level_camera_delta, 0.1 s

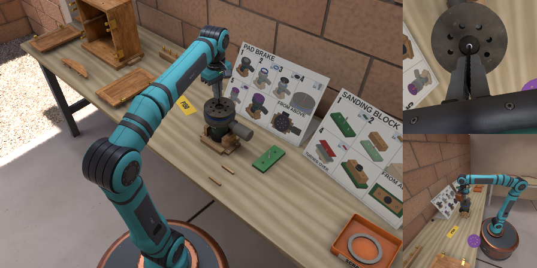R 17 835 1026, 3 100 -6, -77 -1 -64, 5. Base. Camera 1084, -4 71 70, 100 5 0

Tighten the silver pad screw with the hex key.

R502500497507503503496 B500500500
